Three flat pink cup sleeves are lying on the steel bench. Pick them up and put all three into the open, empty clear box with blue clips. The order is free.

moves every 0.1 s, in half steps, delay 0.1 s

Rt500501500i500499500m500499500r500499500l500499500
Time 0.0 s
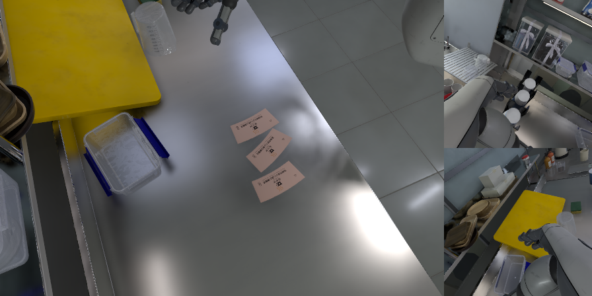C563 R484601360434554448444511582096t515488623i521606624m504606625r487607622l472604602e511580427 L579596263426554540545496589096t515512623i521394624m504394625r487393622l472396602e659620297

R498508498498506496500t500512501i500488501m500488500r500488500l500491505e497496494
R496520496493514489500t500511501i500486501l500492504e495492486
R491530495488520483500t500514501i500487501m500488500r500489500e490498483
R491538495484524479500t500513500i500488500m500488500r500488500l501489503e492498477
R493542495484526479500t500512500i500489500m500488500r500488500l500487502e492498479
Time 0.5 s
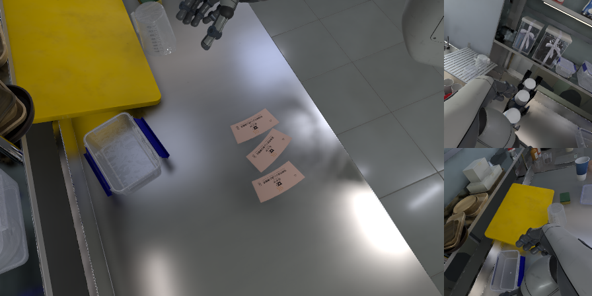C563 R482606360434557452455521587074t515502625i521590626m504593625r488593622l473593608e510579424 L579596263426554540545496589096t515512623i521394624m504394625r487393622l472396602e659620297

R493542495486526479500t500512500i500490500m500488500r500488500l500488501e492496481
R495542494486526477500t500511500i500488500m500488500r500488500l500492499e498484482
R498544496486528477500t500510500i500488500m500488500r500488500l500492499e504472484
R502544496488528477500t500509500i500488500m500488500r500488500l500490500e504476482
R504544496488528477500t500509500i500494500m500495500r500494500l500495500e500486480
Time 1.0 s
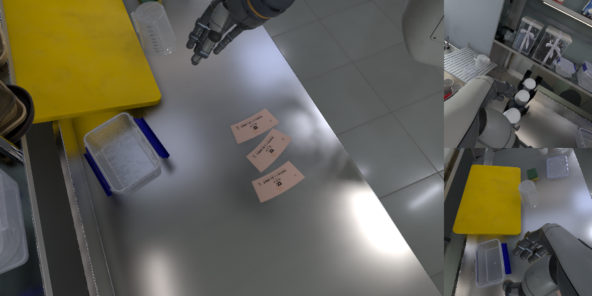C563 R481618359435565460485540590037t515520624i521571626m504573625r488573622l473575609e509576418 L579596263426554540545496589096t515512623i521394624m504394625r487393622l472396602e659620298

R505544493488528479500t500503500i500496500m500495500r500495500l500495500e500486480
R507544493490528479500t500504500e500482476
R509544493492530479500t500503499i500497499e496492474
R511544491492530479500t501510497i500494498m500497499
R513546489492530479500t500501500i500501500m500499500
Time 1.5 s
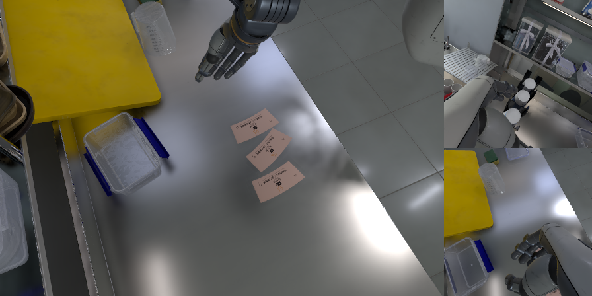C563 R483631357439574472519548585023t515528624i521564625m504566625r488567622l473569609e509572412 L579596263426554540545496589096t515512623i521394624m504394625r487393622l472396602e659619297

R515546487492530479500
R515542485492530479500m500501500
R517542484494530478500i500501500
R519542484494530480500
R518542482494530480500
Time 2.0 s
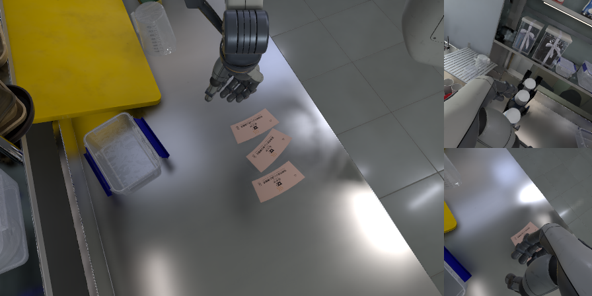C563 R488643354449584483552546572023t515528624i521566625m504566625r488566622l473569609e506574404 L579596263426554540545496589096t515512623i521394624m504394625r487393622l472396602e659620297

R518542480494530478500
R516540480494532480500
R516538480494532480500
R518538480494530480500
R518538478494530480500
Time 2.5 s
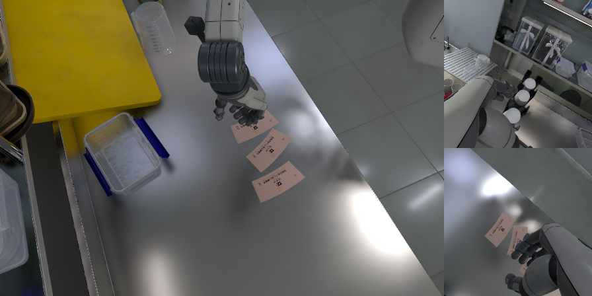C563 R493655349462592492579537550023t515528624i521566625m504566625r488566622l473569609e505577397 L579596263426554540545496589096t515512623i521394624m504394625r487393622l472396602e659620297

R518536478494532480500
R518536480494532480500
R516534482494532482500
R515532485494532482500
R516532482494534482500
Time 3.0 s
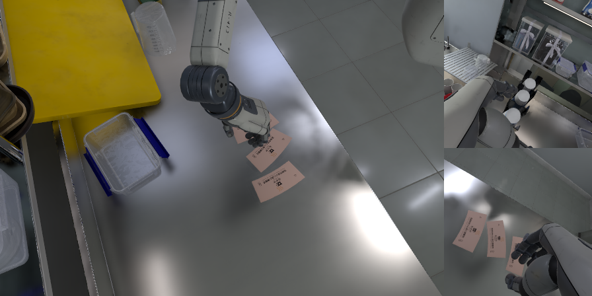C563 R499665343478597497595523521023t515528624i521566625m504566625r488566622l473569609e503583392 L579596263426554540545496589096t515512623i521394624m504394625r487393622l472396602e659620297

R517530484494534482500
R515528487494532482500e498514498
R515528487493532485500e498510498
R515528487493534487500e498508502
R513526489493534487500e497512510
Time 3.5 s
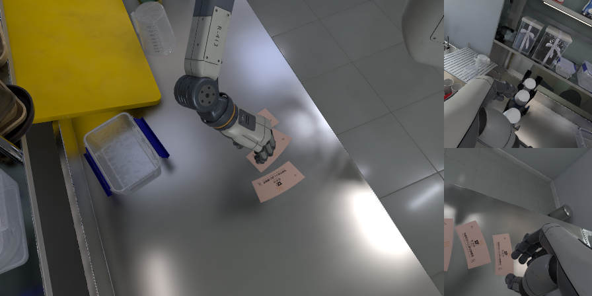C563 R504673339493600497599507489023t515528624i521566625m504566625r488566622l473569609e502587390 L579596263426554540545496589096t515512623i521394624m504394625r487393622l472396602e659620297

R513524493493534487500e497510510
R513522493493536487500
R515522493493536489500
R516522495493534489500
R514520497493534489500e498512524
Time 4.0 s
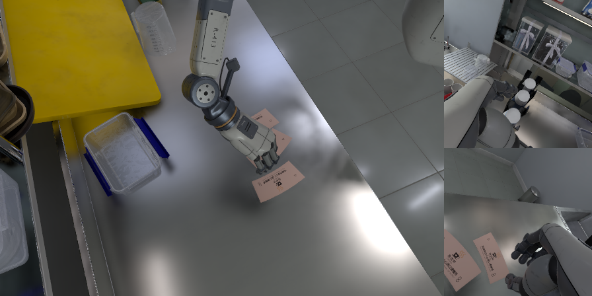C563 R508680336503600491590494457023t515528624i521566625m504566625r488566622l473569609e501591394 L579596263426554540545496589096t515512623i521394624m504394625r487393622l472396602e659620297

R512518497493536491500e498512524
R512516497491536493500
R514516499491536493500
R514514501491536491500
R512512501493536491500e506518542
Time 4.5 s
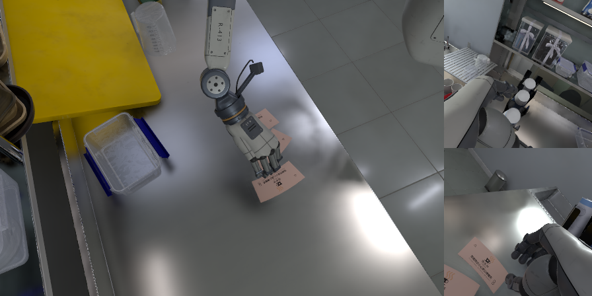C563 R512685335507598482569482430023t515528624i521566625m504566625r488566622l473569609e501595403 L579596263426554540545496589096t515512623i521394624m504394625r487393622l472396602e659619298

R512512501493536493500e508516537
R512512501491536495500e508522541
R512510503491536495500e513532551
R514508505491536493500e520546562
R513506505489536495500e528552568
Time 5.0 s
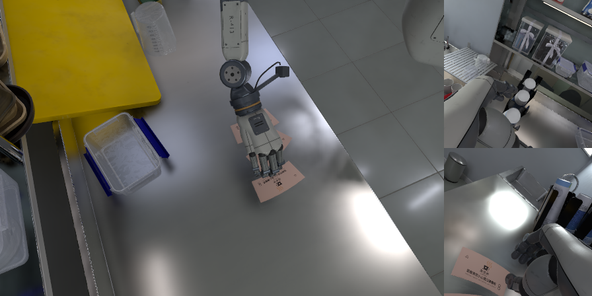C563 R515688335506596473540473412023t515528624i521566625m504566625r488566622l473569609e503601415 L579596263426554540545496589096t515512623i521394624m504394625r487393622l472396602e659619298

R511504505489534495500e532552561
R513504505489534495500
R513506505491536495500
R514508505491536495500
R511518505491532495500
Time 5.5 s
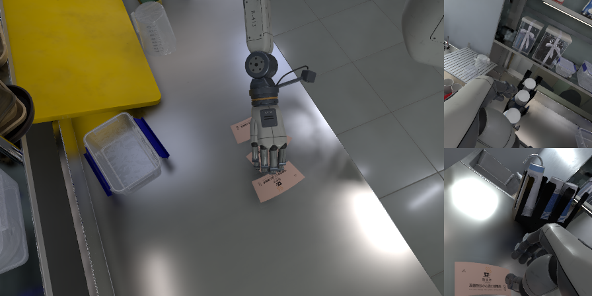C563 R518689336500593463507463407023t515528624i521566625m504566625r488566622l473569609e512616432 L579596263426554540545496589096t515512623i521394624m504394625r487393622l472396602e659620297

R508528503494522497500
R506526499496512498500
R502512500
hold
hold
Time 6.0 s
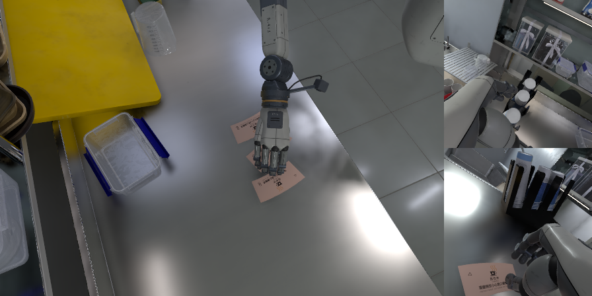C563 R520694337496591459492459409023t515528624i521566625m504566625r488566622l473569609e523629438 L579596263426554540545496589096t515512623i521394624m504394625r487393622l472396602e659620297

R500504498
R507518485
R512530473
R511534471
R512534475
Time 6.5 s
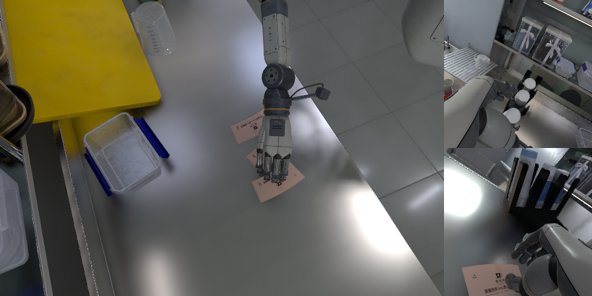C563 R521698333496591459493459409023t515528624i521566625m504566625r488566622l473569609e523633435 L579596263426554540545496589096t515512623i521394624m504394625r487393622l472396602e659620297

R508528483
R503522492
R502520496
R502518498
R502512500
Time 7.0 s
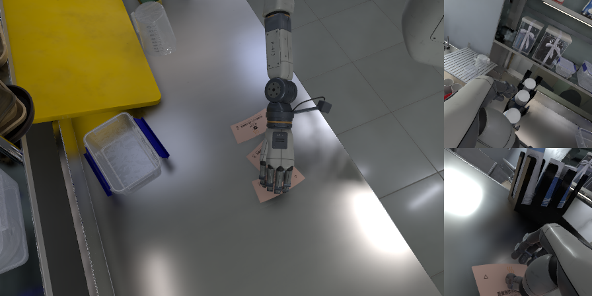C563 R523705329496591459493459409021t515529624i521566625m504566625r488566622l473569609e525640431 L579596263426554540545496589096t515512623i521394624m504394625r487393622l472396602e659620297

hold
R500508502t500494501
hold
R502508504t500492502
R521506510t501491502
R544506520t501490502
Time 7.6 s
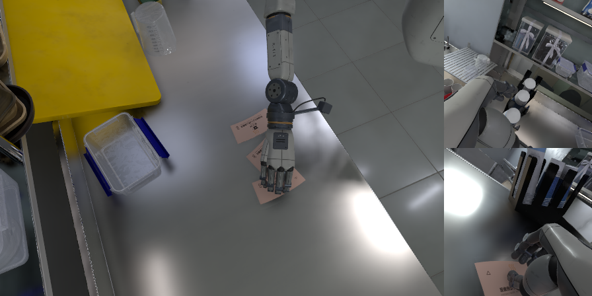C563 R524705330496591459493459409018t514533623i521566625m504566625r488566622l473569609e526641431 L579596263426554540545496589096t515512623i521394624m504394625r487393622l472396602e659620297

R563506530t501489502
R576506535t502489503
R582506537t502488503
R582508537
R584508538t502488502
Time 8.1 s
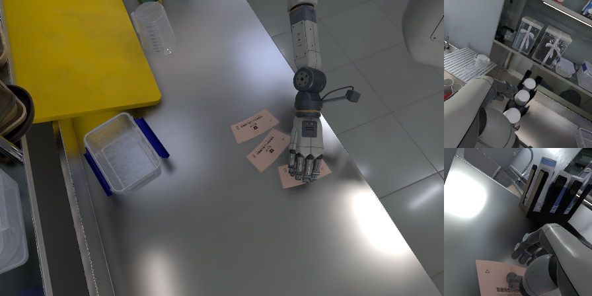C563 R542705337496591459493458409021t514530624i521566625m504566625r488566622l473569609e538644439 L579596263426554540545496589096t515512623i521394624m504394625r487393622l472396602e659620297

R582508539
R567508532t502488502
R553508525
R534508517502500498500t503488502
R519508510
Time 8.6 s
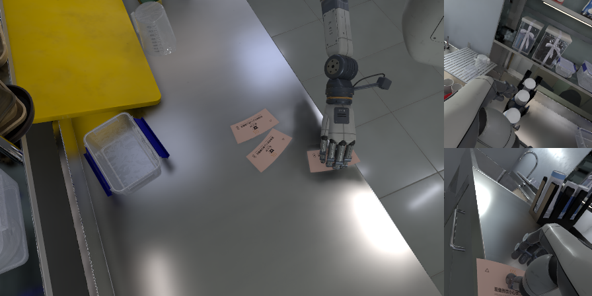C563 R560705345496591459493459409022t514528625i521566625m504566625r488566622l473569609e557644448 L579596263426554540545496589096t515512623i521394624m504394625r487393622l472396602e659620297

R509502505t503489501
R502492502
R500480500
R500470500t500498500
R500478500t498507499
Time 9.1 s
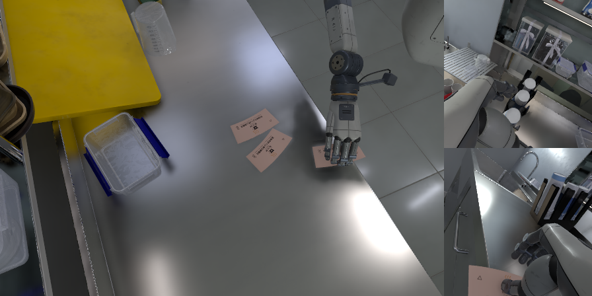C563 R562701345497591460492459409033t517518626i521566625m504566625r488566622l473569609e558643449 L579596263426554540545496589096t515512623i521394624m504394625r487393622l472396602e659620297

R498492500t498509499
Rt498508499
hold
hold
Re514502501
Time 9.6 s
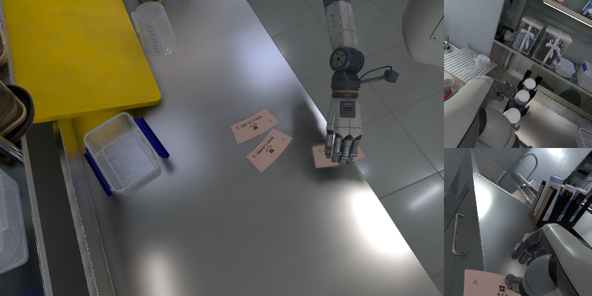C563 R561699345497591460492459409024t515527625i521566625m504566625r488566622l473569609e557641450 L579596263426554540545496589096t515512623i521394624m504394625r487393622l472396602e659620297

Re528502501
Re530504501
Re530504501
Re528504501
Re528502499
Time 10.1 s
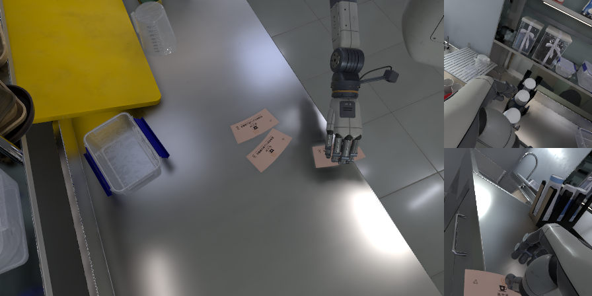C563 R561699345497591460492459409023t515527625i521566625m504566625r488566622l473569609e563642450 L579596263426554540545496589096t515512623i521394624m504394625r487393622l472396602e659620297

R502500500e528502499
Re528502497
Re528502497
R500500500e530502495
Re534504495
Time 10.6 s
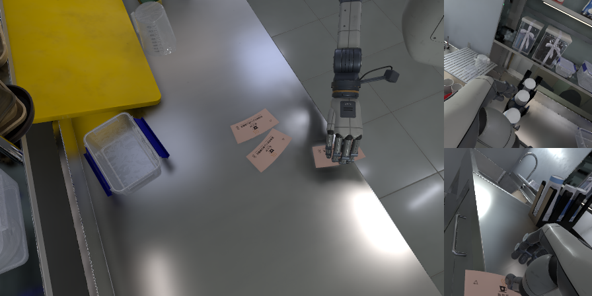C563 R561699345497591460492459409023t515527625i521566625m504566625r488566622l473569609e571643450 L579596263426554540545496589096t515512623i521394624m504394625r487393622l472396602e659620297

Re535504493
Re539504490
R507498505492500501500e514492503
R514500517482502504500
R517504531474506506500
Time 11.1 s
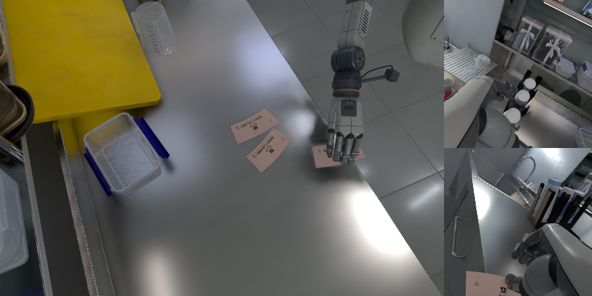C563 R562699346496590456492456411023t515527625i521566625m504566625r488566622l473569609e579643449 L579596263426554540545496589096t515512623i521394624m504394625r487393622l472396602e659620297

R520504538470508505500
R522504540468506505500
R522504538467506507500
R521502534467508507500
R521502534466506505500
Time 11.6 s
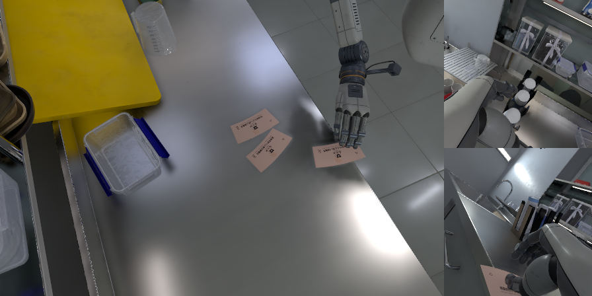C563 R568700356488573433490432428023t515527625i521566625m504566625r488566622l473569609e557637453 L579596263426554540545496589096t515512623i521394624m504394625r487393622l472396602e659620297

R523502534464506505500
R523502536465506507500
R521510532467506507500
R516524525468506505500
R509536515470506505500
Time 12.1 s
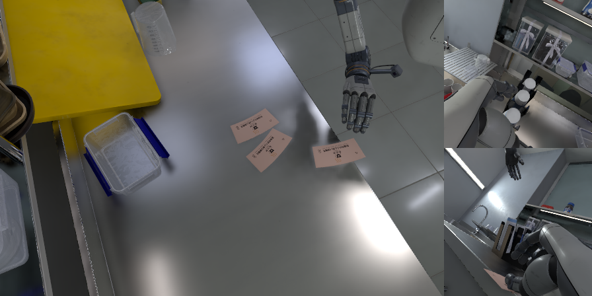C563 R574701365480547414491411454023t515527625i521566625m504566625r488566622l473569609e561644448 L579596263426554540545496589096t515512623i521394624m504394625r487393622l472396602e659620297

R502546504474506504500
R499548492478506504500
R493530472486504501500
R486514453
R483504447
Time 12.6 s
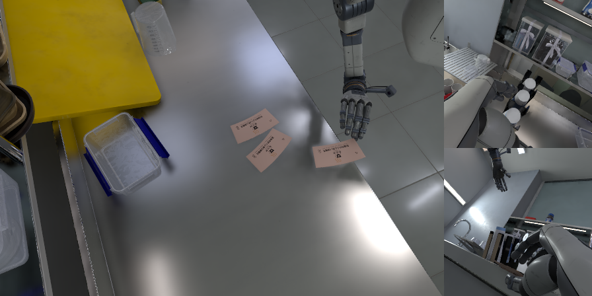C563 R574710362476528407493404473023t515527625i521566625m504566625r488566622l473569609e570659431 L579596263426554540545496589096t515512623i521394624m504394625r487393622l472396602e659620297

R486500455
R492500475500500502500
hold
R500500498
hold
R500500500t500505500i500495500m500495500r500495500l500495500
R500498500
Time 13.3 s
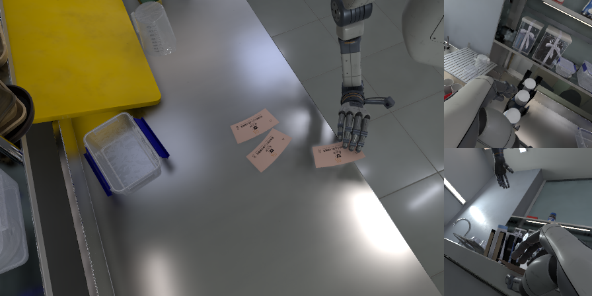C563 R571710354475528407493404473023t515527625i521566625m504566625r488566622l473569609e569661428 L579596263426554540545496589096t515512623i521394624m504394625r487393622l472396602e659620297

Rt500505500i500495500m500495500r500494500l500495500
R500496500t500505500i500495500m500495500r500494500l500495500
R500494500t500505500i500495500m500495500r500494500l500495500
R500494500t500505500i500495500m500495500r500494500l500495500
R498492500t500505500i500495500m500495500r500494500l500495500
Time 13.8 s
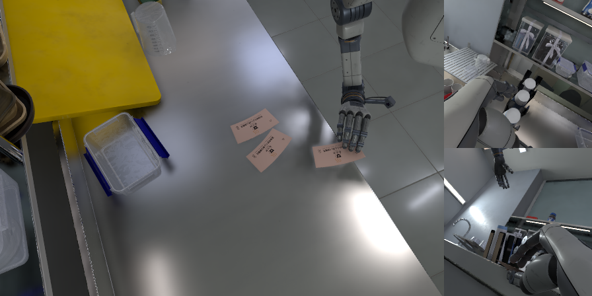C563 R571709354475527407493404473008t515535625i521558625m504558625r487557622l473560609e568660429 L579596263426554540545496589096t515512623i521394624m504394625r487393622l472396602e659620297

R494472501502502500500t500505500i500495500m500495500r500494500l500495500
R484450499504504498500t500505500i500494500m500495500r500494500l500495500
R458438500506508497500t500507500i500494499m500495500r500495499l500495500
R432434498510514499500t500508499i500493498m500494499l500495500
R417434498512516499500t500508497i499494498m500497498e457446552
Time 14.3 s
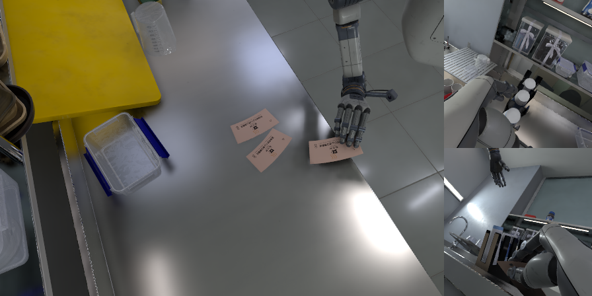C563 R566699354472531409491405470000t515539626i521553627m504552626r487549622l472553609e564654439 L579596263426553540545496589096t515512623i521394624m504394625r487393622l472396602e659620297

R411440496512514499500t501514495i499489496m501494497r500499500
R407444497512514499500t501521493i498486495m501493497
R405450499512516499500t501522493m501493497
R401456499512514499500m500493497
R398460500512514501500
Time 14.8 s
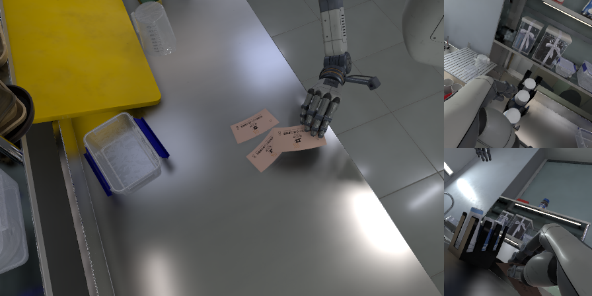C563 R542684354461542418485410460000t515539626i521552626m504551626r487547622l472549609e554640450 L579596263426554540545496589096t515512623i521394624m504394625r487393622l472396602e659620297

R396464500512514501500
R396470500512514499500
R395474498512514497500
R395476498512514497500e472480501
R391478498514512497500
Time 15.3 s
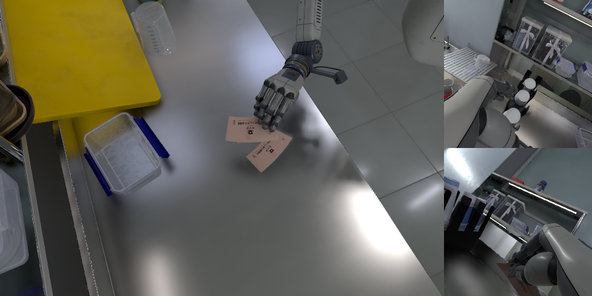C563 R513675353453552429479415451000t515539626i521552626m503551627r487547622l472549609e546631453 L579596263426554540545496589096t515512623i521394624m504394625r487393622l472396602e659620298

R391482498514512497500e487502493
R389484496514514497500e513532489
R391486496514514495500e516548480
R403490497513514493500e500540474
R417494498512512495500e489534473
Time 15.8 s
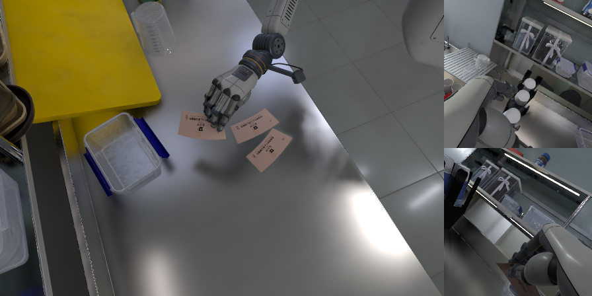C563 R484670352449563441470423443000t515539626i521553626m503551627r487547622l472549609e543633450 L579596263426554540545496589096t515512623i521394624m504394625r487393622l472396602e659620297

R423494495510510495500
R413494492511512491500e413450476
R399494491515514489500e388414466
R392496488519516484500e385398447
R390494482520518482500
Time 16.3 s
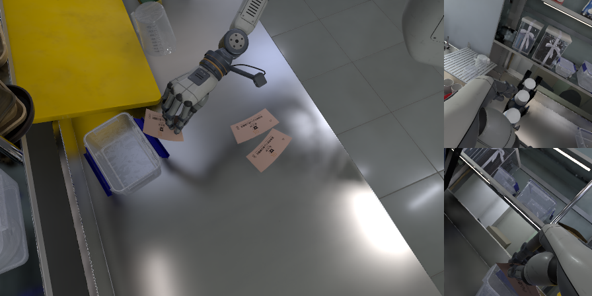C563 R461668350450573454458433438000t515539626i521553626m503551627r487547622l472549609e526627443 L579596263426554540545496589096t515512623i521394624m504394625r487393622l472396602e659619297

R391494476520518480500
R399496471518518478500
R435504470512514481500
R468506479507508487500e474464438
R472496501506508495500e486466459 Le500498500
